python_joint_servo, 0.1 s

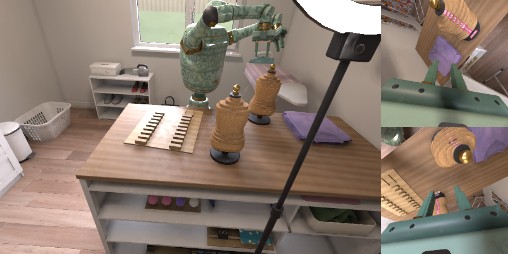R joints 138 27 -111 85 147 -113 158, 529 -177 1221, 21 -16 -97, 92 37 14, 45. L joints 125 47 -94 108 117 -69 140, 533 116 1226, 50 -47 -73, -63 38 -68, 29. Torso joints 333. Base. Camera 934 -1308 1443, -52 67 -53, 77 63 5
right.servo_j([2.401, 0.465, -1.941, 1.491, 2.569, -1.971, 2.761])
right.gripper.move(0.045)
left.servo_j([2.181, 0.820, -1.648, 1.881, 2.042, -1.199, 2.440])
left.gripper.move(0.029)
torso.move(0.333)
base.move(0.000, 0.000, 0.000)

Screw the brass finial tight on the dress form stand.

right.servo_j([2.444, 0.520, -1.948, 1.602, 2.527, -1.978, 2.766])
left.servo_j([2.181, 0.819, -1.648, 1.880, 2.041, -1.200, 2.441])
